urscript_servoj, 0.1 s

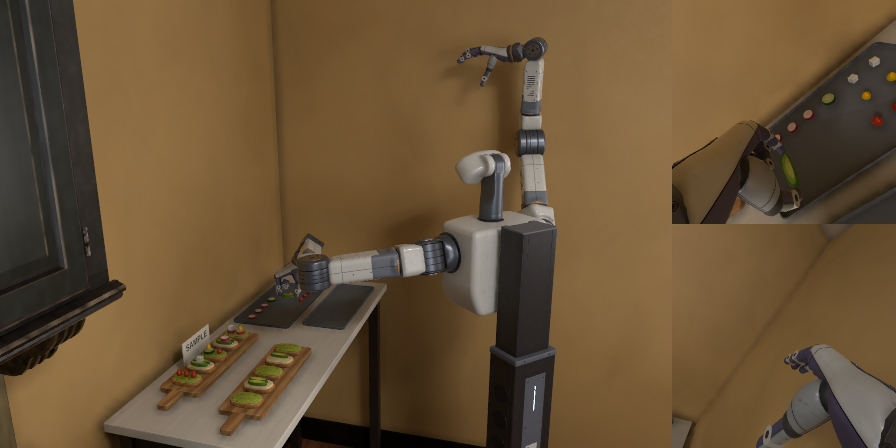R joints 148 19 -29 47 67 -102 11, 376 -178 867, 58 37 -72, 63 36 69, 96, tips 15 -12 123, 21 106 124, 4 106 125, -13 107 122, -28 104 102. L joints 75 73 -79 100 49 -75 74, 567 480 100, 1 0 -100, -74 -67 -1, 33, tips 15 -14 124, 15 -81 125, 6 -44 69, -10 -40 62, -21 -40 56. Torso joints 694. Base. Camera -1286 1208 871, 86 -44 -25, -45 -89 -2
servoj([2.5755, 0.3312, -0.5075, 0.8130, 1.1771, -1.7832, 0.1906]) # right
rq_move(0) # right
set_thumb([0.015, -0.012, 0.123]) # right
set_index([0.021, 0.106, 0.124]) # right
set_middle([0.004, 0.106, 0.125]) # right
set_ring([-0.013, 0.107, 0.122]) # right
set_little([-0.028, 0.104, 0.102]) # right
servoj([1.3087, 1.2799, -1.3725, 1.7497, 0.8637, -1.3134, 1.2943]) # left
rq_move(167) # left
set_thumb([0.015, -0.014, 0.124]) # left
set_index([0.015, -0.081, 0.125]) # left
set_middle([0.006, -0.044, 0.069]) # left
set_ring([-0.010, -0.040, 0.062]) # left
set_little([-0.021, -0.040, 0.056]) # left
set_torso([0.694])
set_base([0.000, 0.000, 0.0000])

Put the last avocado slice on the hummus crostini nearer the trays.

servoj([2.5757, 0.3321, -0.5076, 0.8134, 1.1770, -1.7838, 0.1901]) # right
servoj([1.2565, 1.4880, -1.3622, 1.9015, 0.8922, -1.2452, 1.2878]) # left
rq_move(206) # left
set_thumb([0.015, -0.017, 0.124]) # left
set_index([0.015, -0.078, 0.125]) # left
set_middle([0.007, -0.044, 0.069]) # left
set_ring([-0.010, -0.041, 0.062]) # left
set_little([-0.021, -0.040, 0.055]) # left
